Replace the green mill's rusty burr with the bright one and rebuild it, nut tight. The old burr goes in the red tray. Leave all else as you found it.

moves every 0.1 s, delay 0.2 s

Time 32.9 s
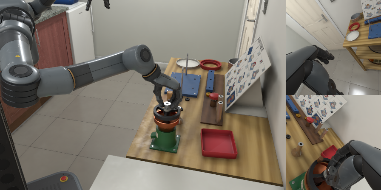C531 R523633456500600500599500517019t516528623i525564624m506564625r486559621e425582399 L440584634501600500411501454096t517513622i529394623m506393625r482393621e345591633

R499499500
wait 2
R500493500
R500487498
R501486489500499500500
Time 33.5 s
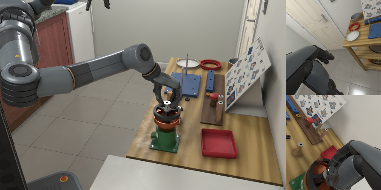C531 R523632456500600500599500517019t516528623i525564624m506564625r486559621e425582398 L440584634501600500411501454096t517513622i529394623m506393625r482393621e345591633

R502489477
R504494462
R506501452e485500495
R506516456
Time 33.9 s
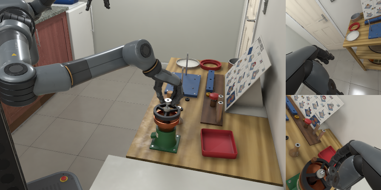C531 R523627451500600500598500518019t516528623i525564624m506564625r486559621e423581397 L440584634501600500411501454096t517513622i529394623m506393625r482393621e345591633

R504532467t502510498i500494499
R502545482t502511497i499493498m500495498
R501552494t502512497
R501554499
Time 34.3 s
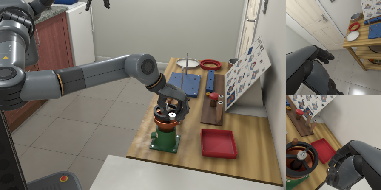C531 R525634433500600501598500518019t516528623i525564625m506564625r486559621e417583396 L440584634501600500411501454096t517513622i529394623m506393625r482393621e345591633

R501554500
R500553500500501500500
R500548500
R500538500
